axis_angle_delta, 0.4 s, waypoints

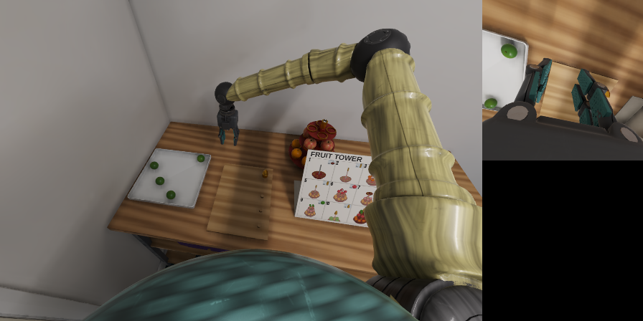R 810 -114 165, -2 -1 -100, -37 -93 1, 48. Base. Head -13 50. Camera 126 -18 822, 63 -14 -76, -22 -98 0

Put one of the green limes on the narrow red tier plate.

position: 2.5 14.0 -7.1; rotation: 0.29 -0.96 -0.03 1.0
base: 0.0 0.0 0.0
